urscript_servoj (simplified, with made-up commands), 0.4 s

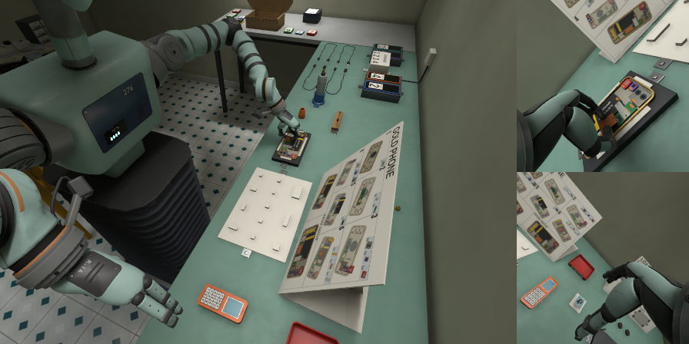R joints 144 108 -124 130 -119 73 -149, 437 -324 268, 0 0 -100, 100 0 0, 81, tips 13 -10 103, 18 89 104, 3 90 105. L joints 31 88 -45 123 54 -56 79, 450 348 26, 0 0 -100, -100 0 0, 7, tips 14 -25 91, 15 -51 92, 5 -37 54. Torso joints 217. Base. Camera 627 -355 629, -27 62 -74, 93 38 -2
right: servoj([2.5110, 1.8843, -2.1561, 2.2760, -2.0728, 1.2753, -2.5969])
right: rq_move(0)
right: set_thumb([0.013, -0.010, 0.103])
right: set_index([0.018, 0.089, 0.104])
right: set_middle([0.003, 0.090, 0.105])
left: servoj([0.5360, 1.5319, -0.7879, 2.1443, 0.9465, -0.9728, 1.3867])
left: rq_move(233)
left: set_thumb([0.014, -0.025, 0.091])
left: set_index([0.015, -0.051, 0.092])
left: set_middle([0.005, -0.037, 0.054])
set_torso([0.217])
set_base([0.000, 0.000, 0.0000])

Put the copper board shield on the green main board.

left: servoj([0.5365, 1.5299, -0.7874, 2.1506, 0.9443, -0.9820, 1.3935])
left: rq_move(255)
left: set_thumb([0.015, -0.028, 0.089])
left: set_index([0.015, -0.047, 0.090])
set_base([0.000, 0.000, 0.0002])
